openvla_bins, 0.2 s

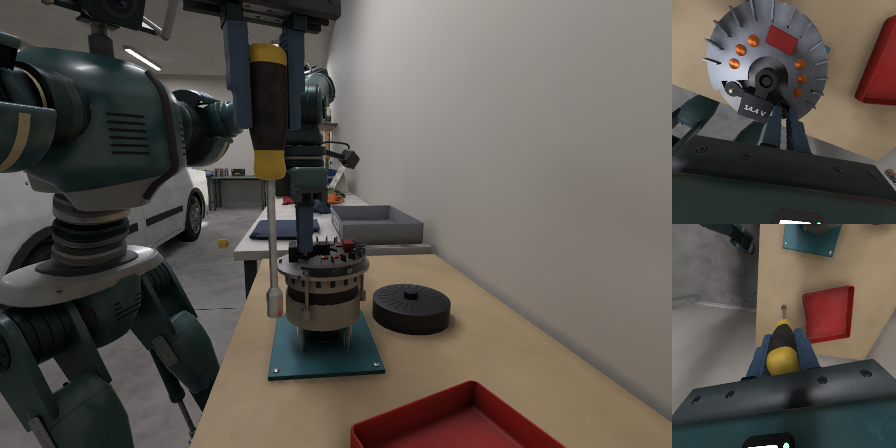R -56 -90 268, 0 98 21, 89 -10 45, 29. L -50 31 528, 0 98 20, 30 19 -94, 9. Base. Camera 327, 0 -98 -19

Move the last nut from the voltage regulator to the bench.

128 128 128 128 128 128 0 131 109 137 128 128 128 0 128 128 128
